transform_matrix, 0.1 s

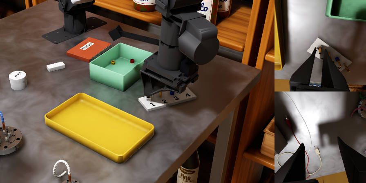R 399 -294 115, -9 2 -100, 2 100 1, 75. L 459 173 36, -7 2 -100, -10 99 3, 19. Camera 956 -425 547, -55 62 -55, 73 68 3
right matrix: -0.996 0.021 -0.088 0.399 0.019 1.000 0.016 -0.294 0.088 0.014 -0.996 0.115; gripper: 0.075
left matrix: -0.993 -0.096 -0.073 0.459 -0.098 0.995 0.024 0.173 0.070 0.031 -0.997 0.036; gripper: 0.019

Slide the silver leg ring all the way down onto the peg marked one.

left matrix: -0.995 -0.100 -0.028 0.453 -0.100 0.995 0.005 0.175 0.027 0.008 -1.000 0.067
